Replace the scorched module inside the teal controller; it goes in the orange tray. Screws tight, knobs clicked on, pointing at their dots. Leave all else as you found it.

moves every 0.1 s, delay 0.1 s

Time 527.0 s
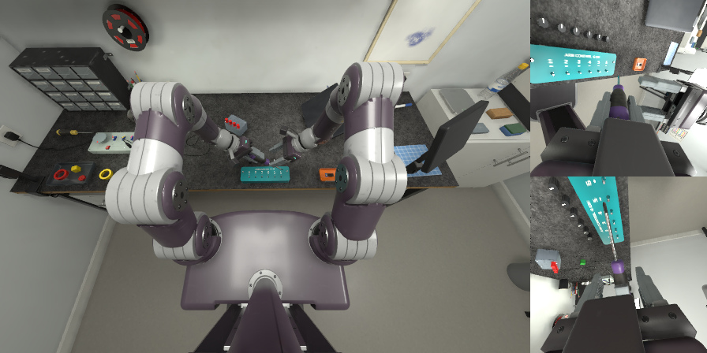C564 R506664349430572499501500400060e548558323 L497662349571571501571429501030e455561314 E500564

hold
R500500499
hold
R500500499
hold
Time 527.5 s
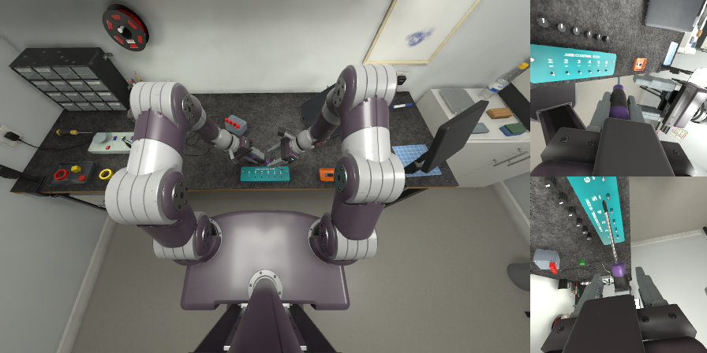C564 R505664349430571500501500400060e547558323 L497662349571571501571429501030e454561314 E500564

hold
hold
hold
L500499498
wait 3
R494505499500500500493
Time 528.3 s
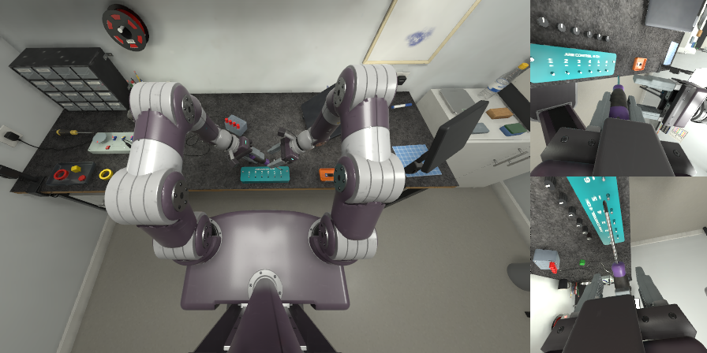C564 R505664349430571500501500400060e547558323 L497662349571571501571429501030e455561314 E500564

R489510499500500500485
R487512500
R488511500501500501500
R493506499
hold
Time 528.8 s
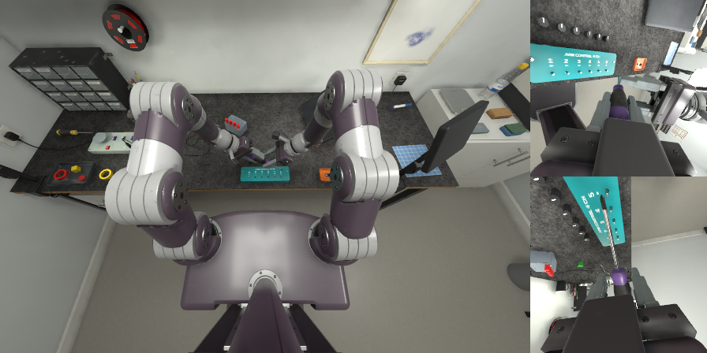C564 R500670349429571499501501400045e544563326 L497662349571571501571429501030e455561314 E500564

R500499499
R500499499500500500460
R500499499500500500460
R500499499500500500467
hold
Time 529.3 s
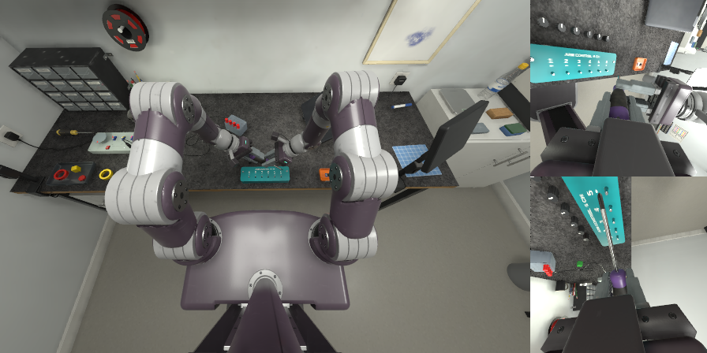C564 R500670349429571500501501400028e544563326 L497662349571571501571429501030e455561314 E500564

hold
hold
L501500499500500500525
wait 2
L500499499
L493492498
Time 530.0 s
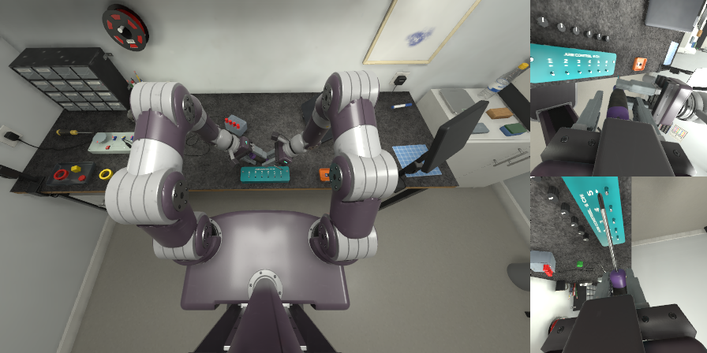C564 R499670349429571500501501400027e543563326 L497662349571571501571429501055e455561314 E500564

L481480498
L472472498
L470469499
R513502501506494497500 L480483503505506504496
R535506504516483493500 L496509510513515510500
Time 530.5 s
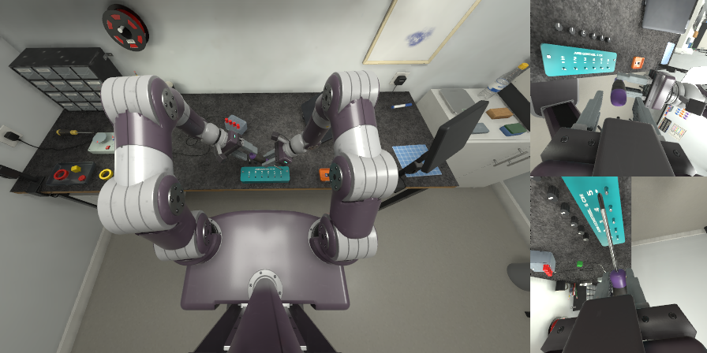C564 R500670349430571500503502400027e545563326 L485651349570571501571430500055e449553308 E500564

R551508505522475490500 L508525516517522515497
R557510506523472488500 L512529518518525517500
R556509506522471488500 L511529517518526516496
R555509505520470488500 L509529516516527516500
R554509505519470488500 L508528516514527516496
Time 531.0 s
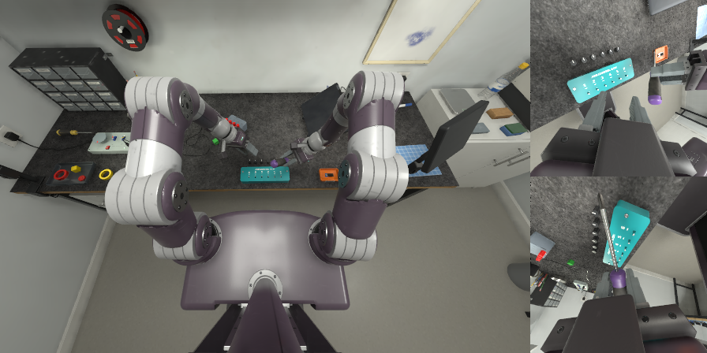C564 R527675353443582500551535422028e558563325 L489665358549587499575458448044e458561316 E500564

R555509505518468488500 L509528517513528516500
R555509505517468487500 L509528517512529516496
R555508505516467487500 L509528517510530516500
R555508505514466488500 L509528517508530515496
R555508506512466488500 L509528517506530515500
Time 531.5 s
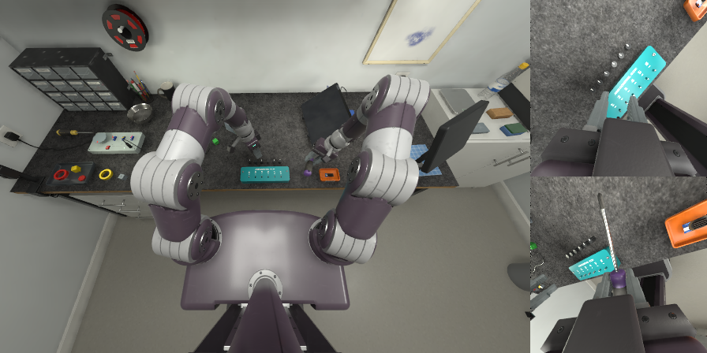C564 R558680357461592500591538481028e571566324 L493681367520598499541491409032e471573325 E500564

R554508505511466488500 L508531515504527514500
R555507505510465487500 L506535511503521511500
R555507505509465487500 L503536507502513507500
R554507505507465488500 L501534502501506503500
R554507506505464488500 L500526500
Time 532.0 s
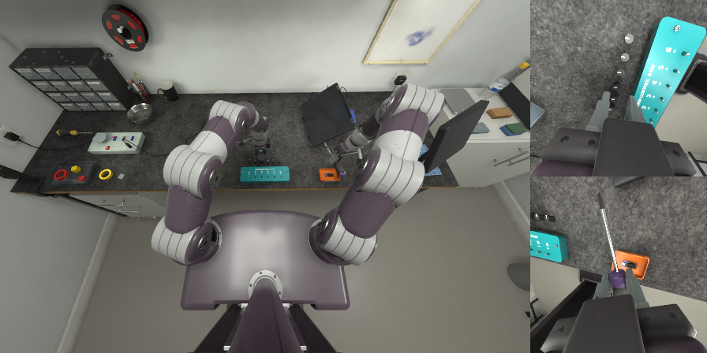C564 R588685360481598500586517548028e581573324 L496700374500600499504499400032e479592331 E500564

R554507506504464488500 L499512499
R554506505503464488500 L499502499
R555506505502464487500 L499499498501500500500
R555506506500464487500
R554507506498464488500
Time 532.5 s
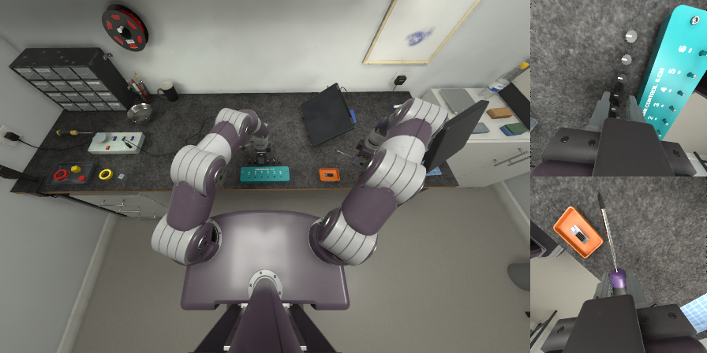C564 R618690364502600500536500593028e591583324 L496705374500600500503500400032e479594332 E500564

R544513504498471490500
R527524502499482493500
R513531501500491496500
R507530500
R504528499
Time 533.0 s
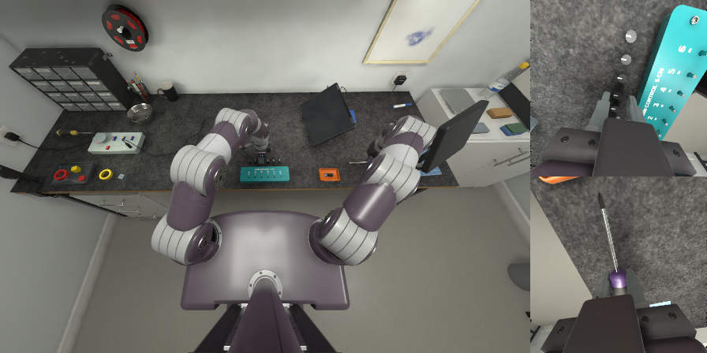C564 R635702366513599500498501600028e596600325 L496705374500600500503500400032e479594332 E500564

R502525499
R501519499
R499512499
R499505499500499499523
R499502499500500499500
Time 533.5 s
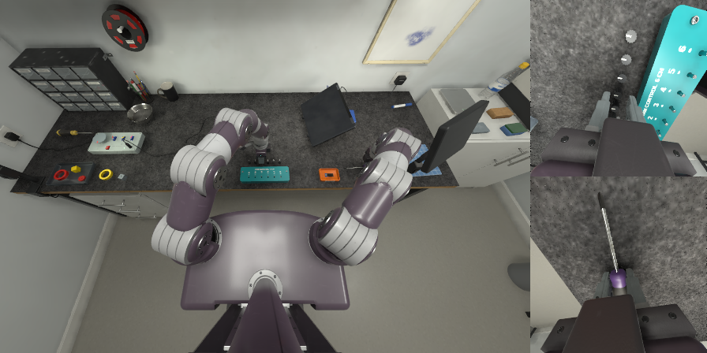C564 R636713366513599500498500600028e597609326 L496705374500600500503500400032e479594332 E500564

hold
hold
R498488499
R495470499
R494467499 L499499499
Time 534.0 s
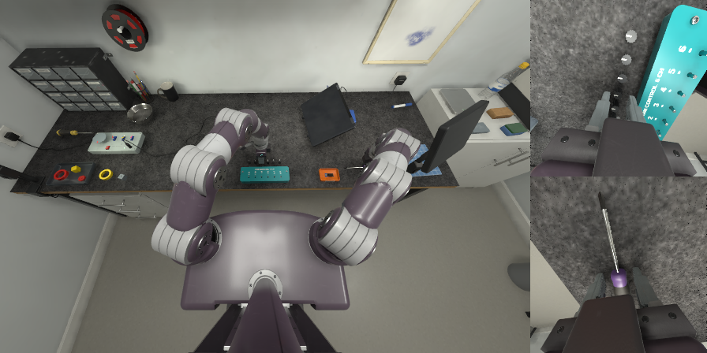C564 R636710366514599500498500600051e596603326 L496705374500600500503500400032e479594332 E500564

R496482499
hold
hold
hold
hold
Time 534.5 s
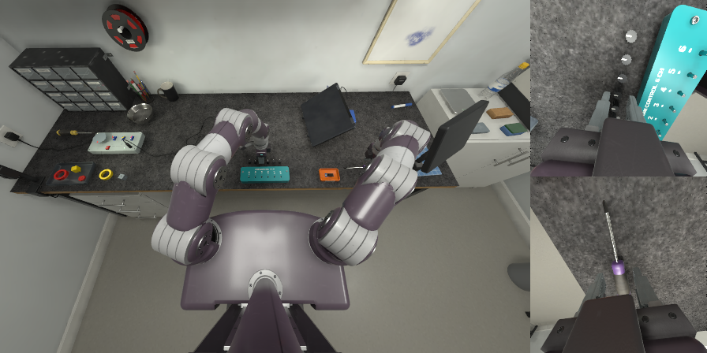C564 R635704366514599500498500600051e596599325 L496705374500600500503500400032e479594332 E500564

R498498498
R498498498 L498499499
R498498499
hold
hold
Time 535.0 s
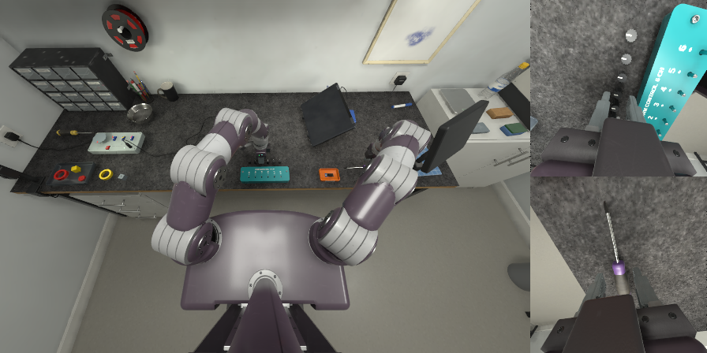C564 R635704366514599500498500600051e596599326 L496705374500600500503500400032e479594332 E500564

L499510499500503500500
L498521499500506500500
L498519499
L499510499
L499504499
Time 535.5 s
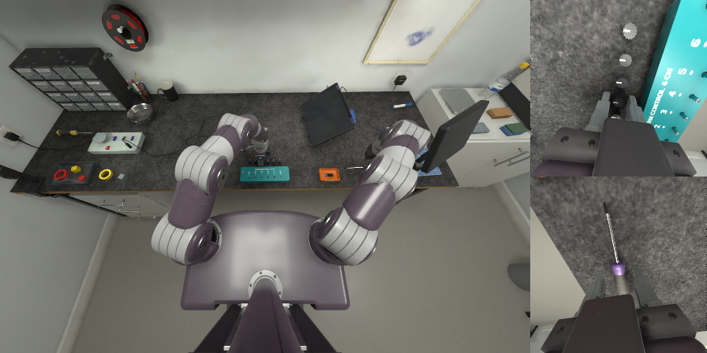C564 R635704366514599500498500600051e596599325 L496712374500600499498499400032e480601333 E500564

hold
hold
L499499499500500500468
hold
hold
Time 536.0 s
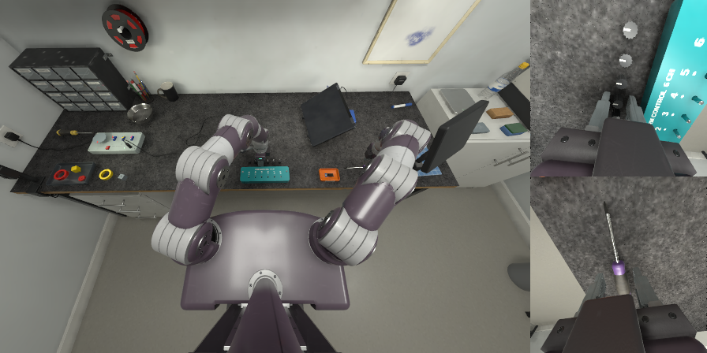C564 R635704366514599500498500600051e596599325 L496713374500600500498500400016e480601333 E500564

hold
L500497499
L500484499
L499470498
L499466492500500500500
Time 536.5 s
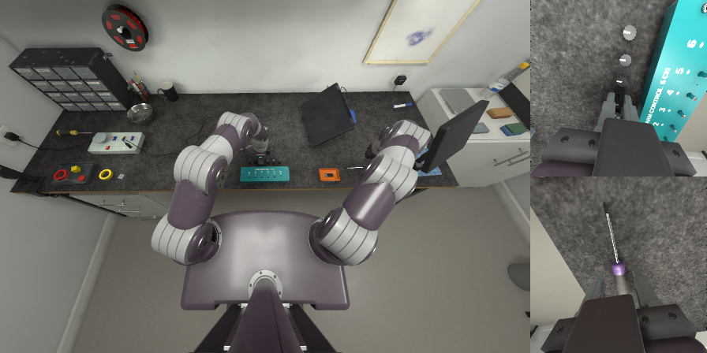C564 R635704366514599500498500600051e596599325 L496706374500600500498500400016e479595332 E500564

L500469484
L501480470500499500500
L501493457499498500500
L501499452499498500500
L501501454499498500500
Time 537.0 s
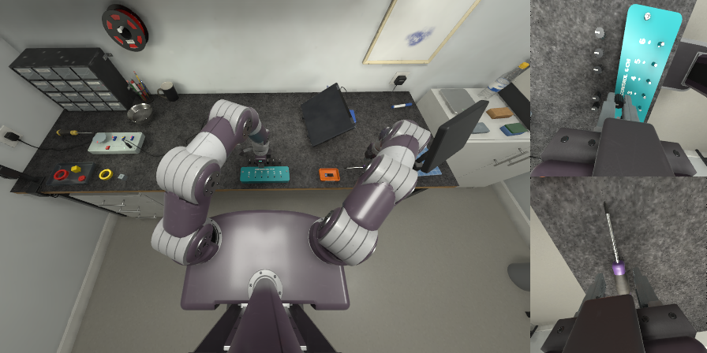C564 R635704366514599500498500600051e596599326 L497698357500600501500501400016e481580324 E500564

L500505469
L499509486
L499507495
hold
hold
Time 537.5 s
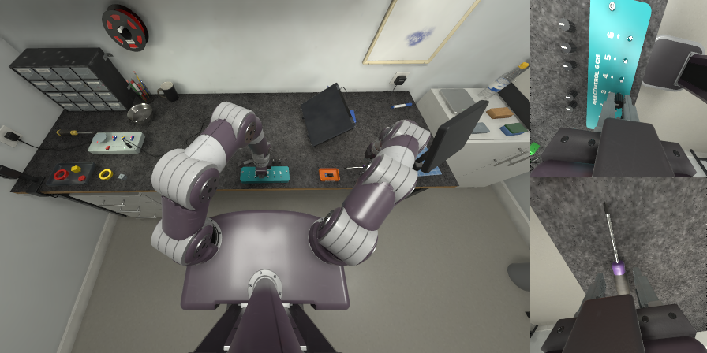C564 R635704366514599500498500600051e596599326 L497701348500600500501500400016e483580321 E500564

L499499498
hold
hold
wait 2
L499501500500501500500
L498503500501502500500
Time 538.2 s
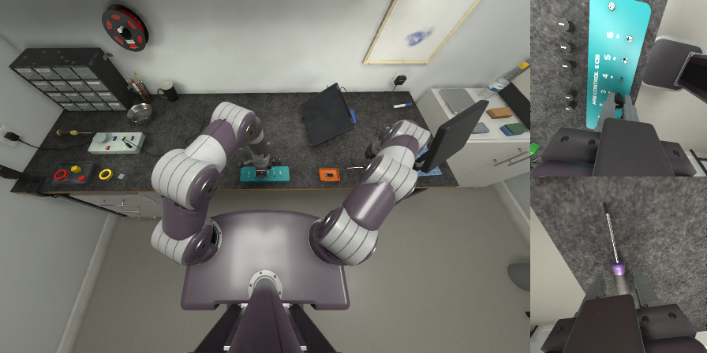C564 R635704366514599500498500600051e596599326 L497701348500600500501500400016e483580321 E500564

L498505500
L499506499
hold
R499499500
L499505499
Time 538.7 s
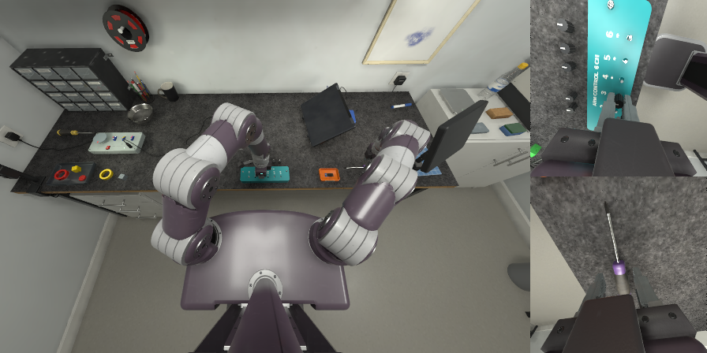C564 R635704367514599500498500600051e596599326 L497702349500600501499501400016e483581322 E500564

hold
L499504499
L498500499
L498496499
L499495499
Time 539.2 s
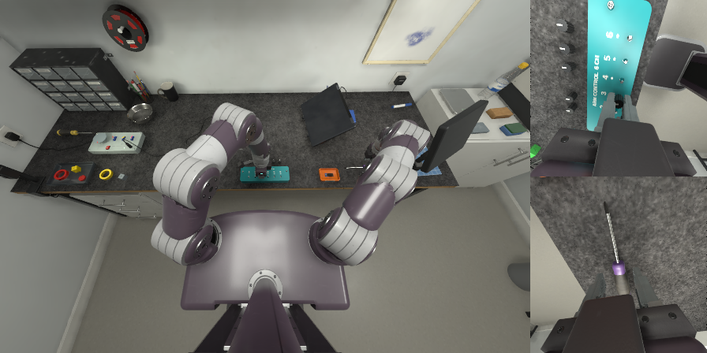C564 R635704367514599500498500600051e596599326 L497702349500600501499501400016e482581322 E500564

hold
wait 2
L499499499
hold
hold
L498500499499502499500
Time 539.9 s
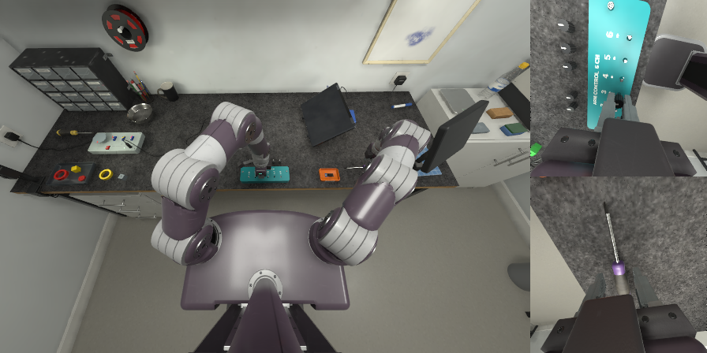C564 R635704366514599500498500600051e596599326 L497701348500600501499501400016e483580321 E500564

L497501499499504499500
L498504499500503500500
L499506499
hold
hold
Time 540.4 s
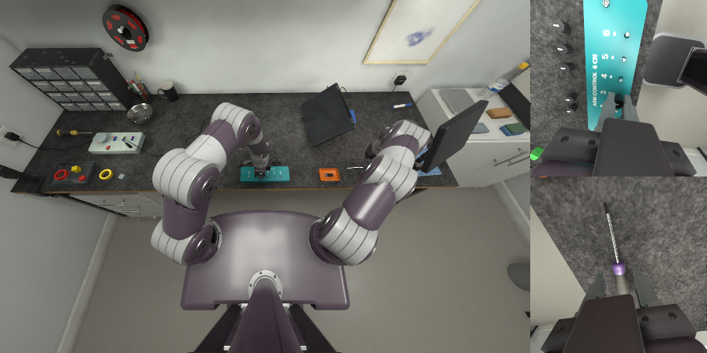C564 R635704367514599500498500600051e596599326 L496702349500600500495500400016e482581322 E500564

hold
L499499499
L499495499
L499494499
hold
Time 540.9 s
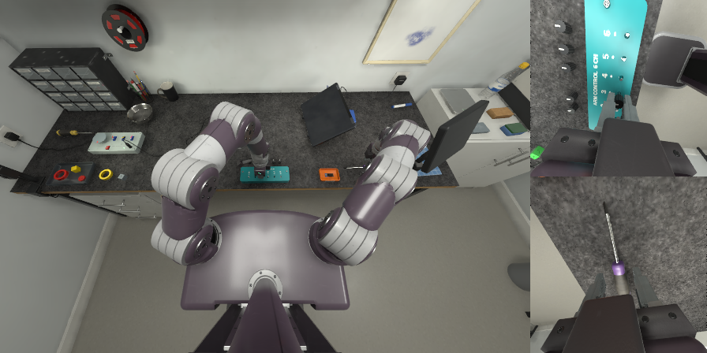C564 R635704366514599500498500600051e596599326 L496701348500600500495500400016e482580321 E500564

hold
hold
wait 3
L499500499
L499502500
L498505500
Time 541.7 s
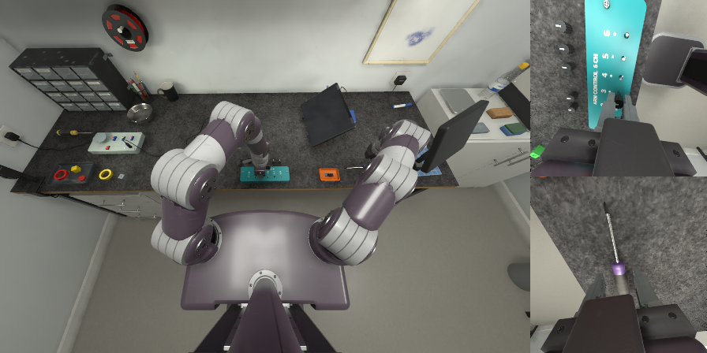C564 R635704366514599500498500600051e596599326 L496701348500600500495500400016e482580322 E500564

L498506499
L499504499
hold
hold
L499499499
